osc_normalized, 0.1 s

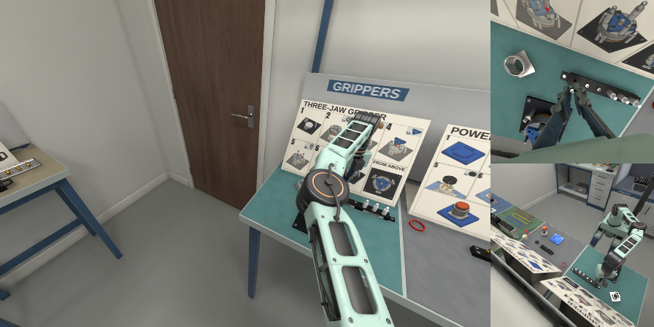R 676 132 75, 0 -1 -100, 55 -83 1, 9. Base. Camera -5 179 605, 70 41 -59, 51 -86 0

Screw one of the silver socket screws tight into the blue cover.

[-0.082, 0.040, 0.031, -0.006, -0.014, 0.099, 1.00, 0.000, 0.000, 0.000]
